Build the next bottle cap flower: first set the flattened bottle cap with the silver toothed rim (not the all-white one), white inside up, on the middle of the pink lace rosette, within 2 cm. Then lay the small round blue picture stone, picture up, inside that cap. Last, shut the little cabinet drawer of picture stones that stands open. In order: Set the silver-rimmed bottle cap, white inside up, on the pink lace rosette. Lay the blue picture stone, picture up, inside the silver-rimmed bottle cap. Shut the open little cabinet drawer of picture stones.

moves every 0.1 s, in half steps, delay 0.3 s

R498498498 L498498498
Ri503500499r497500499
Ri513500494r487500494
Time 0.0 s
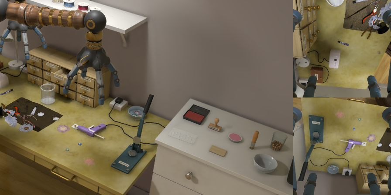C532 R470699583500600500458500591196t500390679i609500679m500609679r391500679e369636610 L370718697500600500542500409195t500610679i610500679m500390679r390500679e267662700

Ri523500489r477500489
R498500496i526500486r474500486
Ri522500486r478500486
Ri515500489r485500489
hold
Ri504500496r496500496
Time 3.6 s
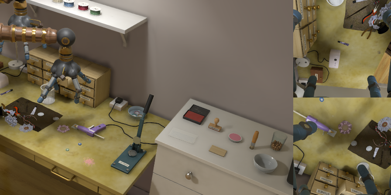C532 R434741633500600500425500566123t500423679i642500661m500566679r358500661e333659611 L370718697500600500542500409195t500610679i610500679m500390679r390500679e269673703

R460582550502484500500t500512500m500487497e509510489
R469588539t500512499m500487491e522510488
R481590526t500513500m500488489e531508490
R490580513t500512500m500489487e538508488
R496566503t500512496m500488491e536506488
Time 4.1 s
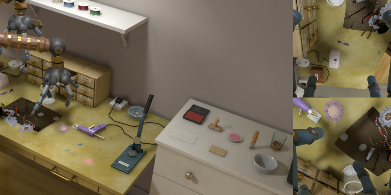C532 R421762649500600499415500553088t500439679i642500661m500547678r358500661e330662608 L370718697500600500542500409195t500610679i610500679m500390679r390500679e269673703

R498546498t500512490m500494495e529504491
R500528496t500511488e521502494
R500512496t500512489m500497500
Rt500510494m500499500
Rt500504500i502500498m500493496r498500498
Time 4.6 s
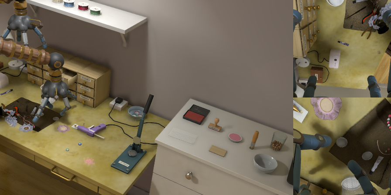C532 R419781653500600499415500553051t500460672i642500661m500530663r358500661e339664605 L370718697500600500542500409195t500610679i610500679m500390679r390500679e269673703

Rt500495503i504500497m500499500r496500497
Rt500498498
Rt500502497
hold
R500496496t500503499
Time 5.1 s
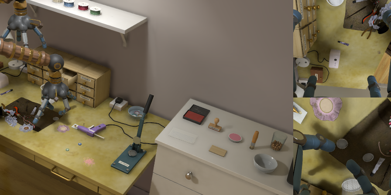C532 R419782652500600500416500554041t500466667i643500660m500526662r357500660e339664605 L370718697500600500542500409195t500610679i610500679m500390679r390500679e269673703

Rt500504497i499500501m500495497r501500501
R498498496t500509495i494500505m500487493r506500505
Rt500502500i500500499m500501500r500500499
Rt500499502i502500498r498500498
R498504498r496500497
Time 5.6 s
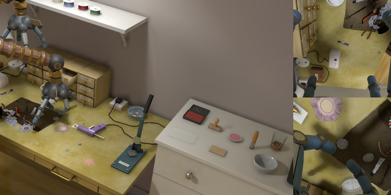C532 R420782652500600500416500554034t500472662i645500658m500525661r355500658e339664605 L370718697500600500542500409195t500610679i610500679m500390679r390500679e269673703

R498516498500498500500m500503502
R498530498
R498540498
R498540498
R498528498
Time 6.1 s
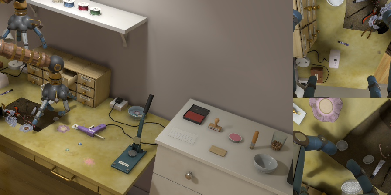C532 R419785652500600500415500553035t500473663i646500657m500527662r353500657e341664604 L370718697500600500542500409195t500610679i610500679m500390679r390500679e269673703

R498518498
R500512498
R498508496
hold
hold
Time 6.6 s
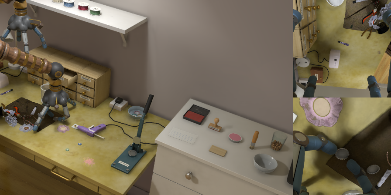C532 R419794652500600500415500553035t500473663i646500657m500528663r354500658e349665602 L370718697500600500542500409195t500610679i610500679m500390679r390500679e269673703

hold
Rt500505500m500496500
hold
Rt500505500m500496500
Rt500504500m500496500
Rt500504501m500496501
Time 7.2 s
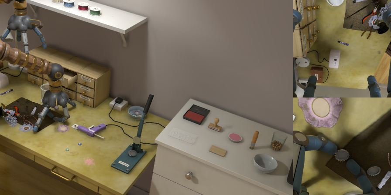C532 R419794652500600500415500553033t500474663i646500657m500527662r354500658e350665601 L370718697500600500542500409195t500610679i610500679m500390679r390500679e269673703

Rt500501500i499500501m500499500
Rt500502498i495500505m500496498r503500503
Rt500503498i493500506r505500504
R500496498i492500506r506500505
R498490498i495500504r505500504
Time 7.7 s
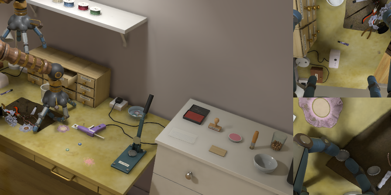C532 R419794652500600500415500553024t500479664i646500657m500523663r354500658e349665601 L370718697500600500542500409195t500610679i610500679m500390679r390500679e269673703

R498478498i494500504r506500505
R498464498i494500504r506500504e474494513
R503454488500506500500e468492512
R513446475500516500500e471496509
R523458458500524500500m500496498r503500502e483498504
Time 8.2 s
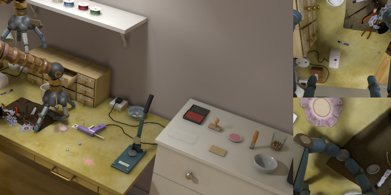C532 R420792652500600500415500553023t500480663i637500665m500522663r361500664e347665602 L370718697500600500542500409195t500610679i610500679m500390679r390500679e269673703

R535480444500526500500e504500498 L500498496
R540496436500526500500
R537502440500524502500
R530502449500520500500
R520500464498514500500
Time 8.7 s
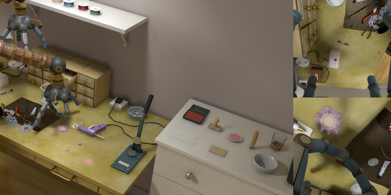C532 R425782644501600501425500566022t500480663i632500668m500522663r368500668e340665603 L370718697500600500542500409195t500610679i610500679m500390679r390500679e269673703

R511498479498508500500
hold
R498498496
hold
hold
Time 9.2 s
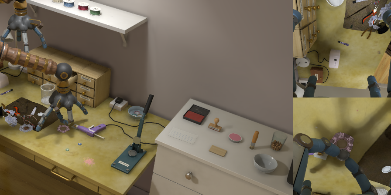C532 R432782633500600500436500577022t500480663i632500668m500522663r369500669e343666601 L370718697500600500542500409195t500610679i610500679m500390679r390500679e269673703

R500510498
R500522498500502500500m500497499r499500499
R500534498i501500500r498500499e527496495
R500538498502502498500t500501499i502500499r497500498e531498494
R500530498m500497498e525500493
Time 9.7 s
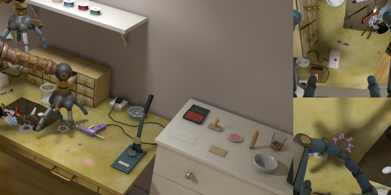C532 R432783632500600500436500577022t500480663i632500668m500522663r369500669e344666601 L370718697500600500542500409195t500610679i610500679m500390679r390500679e269673703

R498520496i501500499
R498514498i501500499r499500499
R498510498m500498499
R498504498t500501500m500499500
Rt500499500i499500501m500501500r500500501
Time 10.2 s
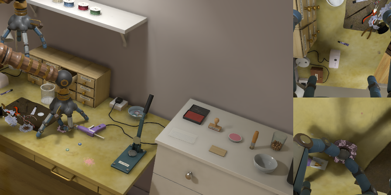C532 R433792632500600500438500578022t500480663i634500667m500522663r366500667e350667599 L370718697500600500542500409195t500610679i610500679m500390679r390500679e269673703

Ri499500501m500502500
Rt500497500m500503500r501500501
Rt500497500m500503500r500500499
Rt500496500m500503500
Rr499500499
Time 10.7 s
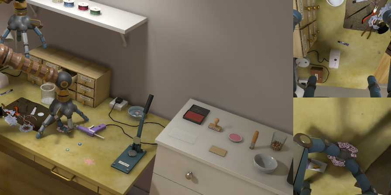C532 R432794632500600500438500578024t500479663i635500666m500522663r364500666e351667598 L370718697500600500542500409195t500610679i610500679m500390679r390500679e269673703

Rt500499500
R498492498r498500498
R498484498
R498470498t500499500r495500496
R503456494t500503500i511500491m500497500r484500487
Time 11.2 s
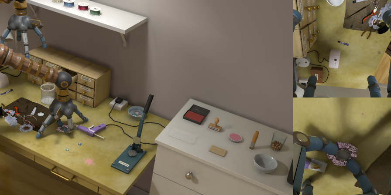C532 R432793632501600500438500578032t500475663i635500666m500526663r367500668e350667598 L370718697500600500542500409195t500610679i610500679m500390679r390500679e269673703

R517452478t500505500i512500491m500495500
R531456461500502502500t500505500m500495500e509492509
R545474447500504502500t500501499i503500497m500498499r493500494e530492502
R552492440500506500500t500501499i497500502m500497499r498500498e546496489
R554502434500506500500i501500500m500499499r497500497e550498484
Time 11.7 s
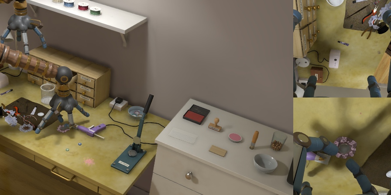C532 R434785631501600501438500578027t500477663i642500661m500524663r361500664e345667600 L370718697500600500542500409195t500610679i610500679m500390679r390500679e269673703

R554502438500504500500t500502500i498500502m500498499r499500499e552498484
R551500442500504500500i497500503r499500499e551498482
R545498445500504498500i495500505r500500499e547498481
R533500458i495500504r500500499e536496486
R521500472t500499500i505500496m500500501r495500496
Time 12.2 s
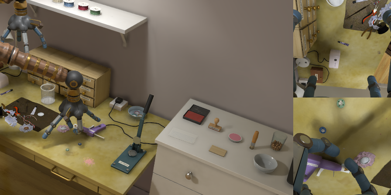C532 R448782615500600501441499581021t500480662i644500659m500520662r359500662e356666598 L370718697500600500542500409195t500610679i610500679m500390679r390500679e269673703

R510498487500502500500r492500493
R501498494t500499501r490500491
R498498498r495500496
Rr495500496
hold
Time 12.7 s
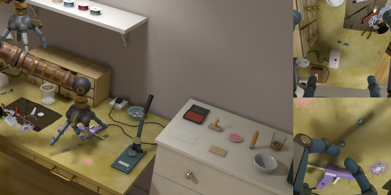C532 R456782605500600501443499582020t500480662i644500659m500520662r359500662e363666594 L370718697500600500542500409195t500610679i610500679m500390679r390500679e269673703

Rr499500499
R498506498r499500499
R498516498
R498530498
R500540498498498500500
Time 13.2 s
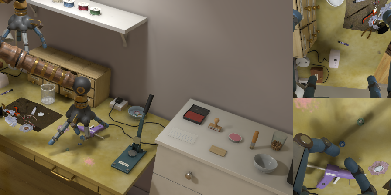C532 R456782605500600501443500582020t500480663i645500659m500520663r355500659e363666594 L370718697500600500542500409195t500610679i610500679m500390679r390500679e269673703

R498538498
R498528498
R498518500
R498512498
R500508498
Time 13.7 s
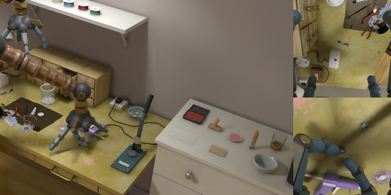C532 R456791605500600499442500582020t500480663i645500659m500520663r355500659e369666590 L370718697500600500542500409195t500610679i610500679m500390679r390500679e269673703

hold
R498500498
Rt500502500m500498500
Rt500505500m500496500
hold
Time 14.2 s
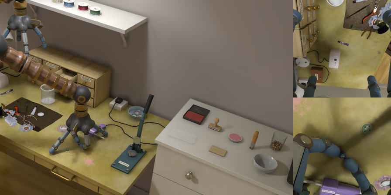C532 R457794605500600499443501582020t500481663i645500659m500519662r355500659e371666588 L370718697500600500542500409195t500610679i610500679m500390679r390500679e269673703

Rt500504501m500496501
Rt500504501m500496501
Rt500499500m500501500
Rt500501498i499500500m500498497r501500500
Ri497500503r503500502
R498498498t500502499i496500503m500497499r504500503
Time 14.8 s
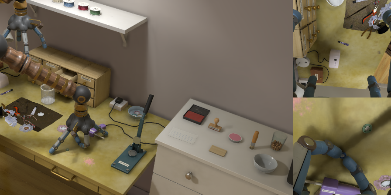C532 R457794606500600499443501582010t500486663i645500659m500515663r355500659e371666588 L370718697500600500542500409195t500610679i610500679m500390679r390500679e269673703

R498492498i498500502r502500501
R496482498
R496466498i495500503r499500499e483494520
R496452502i497500502m500497498e477492527
R482448518500498500500i497500502r496500497e464494528
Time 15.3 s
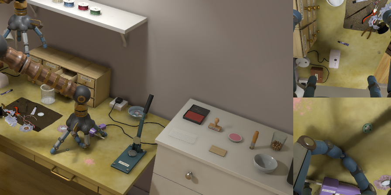C532 R457794606500600500442501582010t500486662i640500663m500515663r363500665e370666588 L370718697500600500542500409195t500610679i610500679m500390679r390500679e269673703

R466454534i495500503e454496527
R452472547500496500500e455500525
R445492556e459500519
R443502558500496502500e464500516
R445502558500494502500e468498514
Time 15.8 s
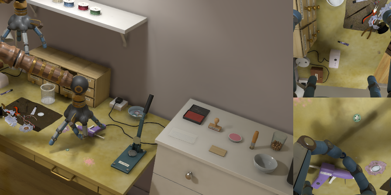C532 R453783610501600500442500581010t500486663i635500666m500515663r366500667e359666596 L370718697500600500542500409195t500610679i610500679m500390679r390500679e269673703

R447502556e470496513
R449500552500496500500e475496511
R461500538e483496510
R475500523500498502500
R487500508
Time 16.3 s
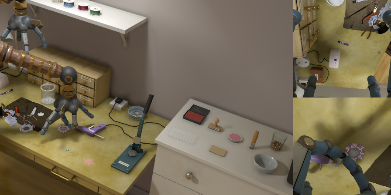C532 R438782626500600500439500579010t500486663i631500668m500515663r365500667e347666600 L370718697500600500542500409195t500610679i610500679m500390679r390500679e269673703

R496498502
hold
hold
R498516496502500498500
R500532496i501500500
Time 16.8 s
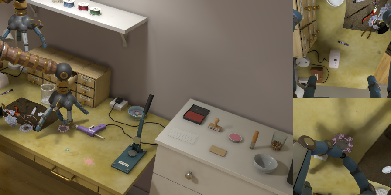C532 R432782632500600499437501578010t500486663i631500668m500515663r365500667e343666602 L370718697500600500542500409195t500610679i610500679m500390679r390500679e269673703

R500538496i502500499r497500497
R500536498t500501500r496500497
R498528498i502500499
R498516498i501500499m501498499r496500497
Rt500501499i499500500m500499500r501500501
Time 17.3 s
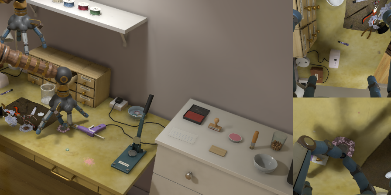C532 R432788632500600500437500578010t500486663i633500668m500515663r365500667e347667599 L370718697500600500542500409195t500610679i610500679m500390679r390500679e269673703

Rt500500499m500501500r503500503
Rt500499499m500502500
Rt500497500m500503500
Ri504500498m500502500r497500498
Ri507500495r492500494
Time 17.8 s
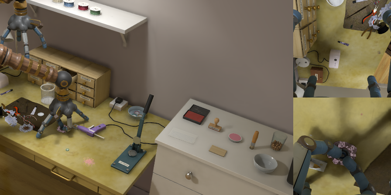C532 R432793632500600500437500578010t500486663i633500667m500515663r363500666e350667598 L370718697500600500542500409195t500610679i610500679m500390679r390500679e269673703

R498490498t500499500i509500494r493500495
R498482498502500500500i508500493r494500495
R498468498504502500500i506500495r494500495e484494512
R498458498508508501500e476492517
R496454502514516502500i505500496
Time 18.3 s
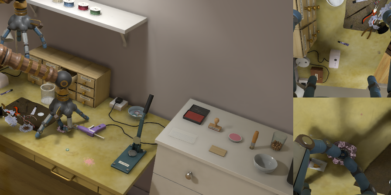C532 R432792632500600500437500578015t500483663i639500663m500518663r360500663e349667598 L370718697500600500542500409195t500610679i610500679m500390679r390500679e269673703

R494454503520522502500t500503500m500497500r498500498
R489456507522524503500t500505500i504500496m500495500
R487458510524524503500t500505500
R482462516524526503500t500501499i499500501m500498499r499500499e469484520
R479466522524526503500t500501499i496500503m500498499r501500500e469482522
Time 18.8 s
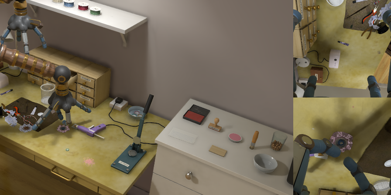C532 R431781633500599511446491584015t500483663i645500659m500517663r356500659e340667601 L370718697500600500542500409195t500610679i610500679m500390679r390500679e269673703

R475472525524524503500i500500501r498500498e469484520
R473476527524524503500t500502500i497500502m500498499r499500499
R472480529524524503500t500501500i497500503r498500498
R472484531524524503500i495500504r499500499
R472486531524526503500i495500504r499500499
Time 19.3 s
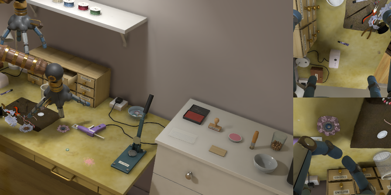C532 R427771639504594533468470590006t500487662i643500660m500512662r360500663e329663606 L370718697500600500542500409195t500610679i610500679m500390679r390500679e269673703

R470486531524526503500e470478519
R470486531524524503500r498500498e472476519
R470486533524524503500i499500501
R470486531524524503500
R472484531524526503500
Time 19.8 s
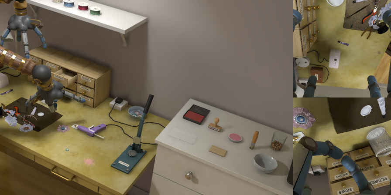C532 R419767649512585552491449586004t500488662i638500664m500511661r362500664e318658611 L370718697500600500542500409195t500610679i610500679m500390679r390500679e269673703

R474486533524526503500
R473488537524524501500e474478513
R477490538522524501500
R483490540522524503500
R491494541520522502500
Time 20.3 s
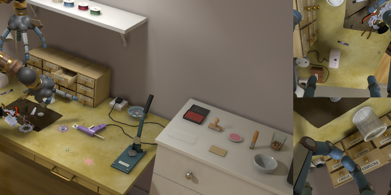C532 R412762659524572565513431571004t500488662i637500665m500511661r364500666e309653614 L370718697500600500542500409195t500610679i610500679m500390679r390500679e269673703

R499496542516518502500
R506498537510510501500
R511500525e519498508
R507500511e515498506
R502498502e508498503
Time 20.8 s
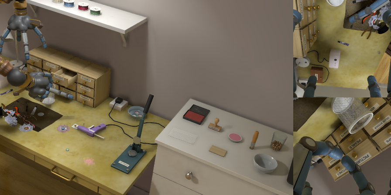C532 R409760672538559571527420553004t500488662i637500665m500511661r364500666e305649616 L370718697500600500542500409195t500610679i610500679m500390679r390500679e270673703

hold
hold
R505498509t500501499m500499499
R512498522t500503498i497500502m500496497r497500498
R515498526498500500500t500505497i493500505m500493496r501500500
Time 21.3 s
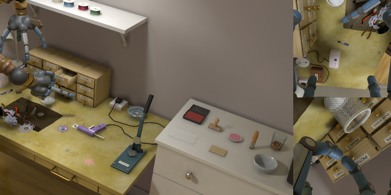C532 R411761675539558571528419551004t500488662i637500665m500511661r364500666e307648617 L370718697500600500542500409195t500610679i610500679m500390679r390500679e270673703

R515498530i492500505m500494496r503500502
R517498530t500497503i512500491m500504504r492500493
R517498528t500497503m500504504r489500491e531496510
R517498530m499506505e533494510
R518498534m499506505e533496508
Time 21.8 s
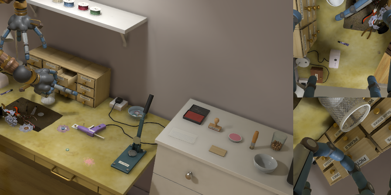C532 R414761682539559571528419552000t500491660i632500669m500507659r365500667e311648619 L370718697500600500542500409195t500610679i610500679m500390679r390500679e270673703

R518498534i503500497m499507505e534496506
R518496532m499507506e534498506
R516496532m499507506e532498504
R515498530m499508506e532498504
R512498522e528498503
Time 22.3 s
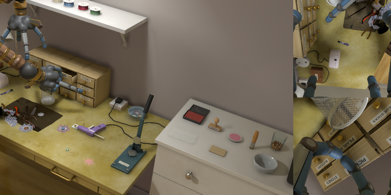C532 R419761690539559571528419552000t500489663i644500660m500509660r355500658e318647620 L370718697500600500542500409195t500610679i610500679m500390679r390500679e270673703

R508496515i504500496e522498503
R506496515m499507504e518498502
R505496511e516500502
R497496496e504500502
R488496480t500497500m500510505
